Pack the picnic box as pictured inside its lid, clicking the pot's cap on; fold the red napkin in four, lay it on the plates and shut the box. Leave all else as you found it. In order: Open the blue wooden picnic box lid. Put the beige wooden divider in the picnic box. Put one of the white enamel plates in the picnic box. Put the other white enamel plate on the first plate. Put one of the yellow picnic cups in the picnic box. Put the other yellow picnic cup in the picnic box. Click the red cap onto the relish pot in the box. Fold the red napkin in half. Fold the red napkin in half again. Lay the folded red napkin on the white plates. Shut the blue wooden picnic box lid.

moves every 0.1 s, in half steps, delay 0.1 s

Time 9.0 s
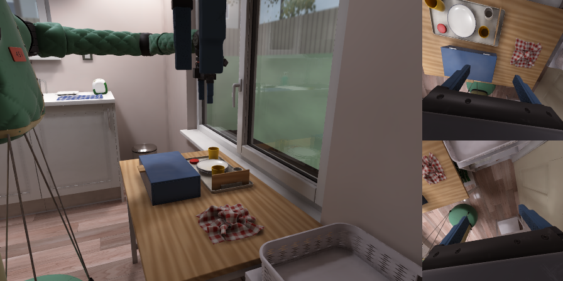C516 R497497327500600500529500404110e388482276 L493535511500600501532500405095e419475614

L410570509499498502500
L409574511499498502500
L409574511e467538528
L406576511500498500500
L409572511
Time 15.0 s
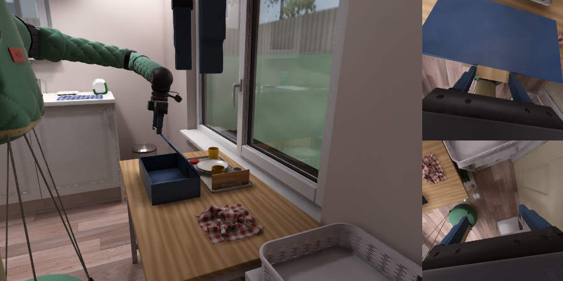C516 R497496327500600500529500404110e389481276 L451561527486599494537500407070e392488636

L587458537498500506500e534480480
L591468538497500505500e532488479
L593478539497500505500e535496476
L593488539498498506500e541498470
L588496538498498506500e542502469
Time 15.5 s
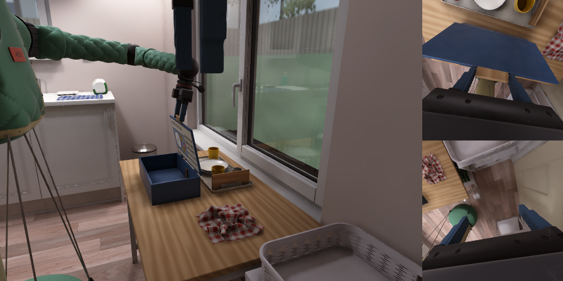C516 R497496327500600500529500404110e388481276 L474553536479597492537500407070e399484631

L579504534497500505500e539506469
L563508528498500503500
L545510523499500502500
L531508515499500502516
L514504508
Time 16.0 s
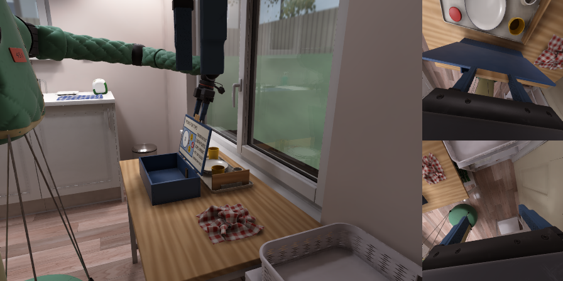C516 R497496327500600500529500404110e388481276 L491554543474596490537500407070e406485626

L502500504
hold
L499496502
L502486501
L505472503
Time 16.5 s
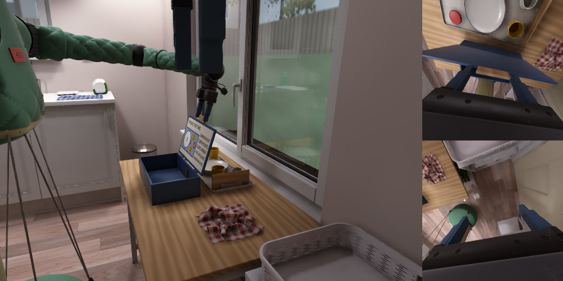C516 R497496327500600500529500404110e388481276 L493555544474596490537500407086e406485625

L508456506
L510448507
L508452506
L507464505
L502480504
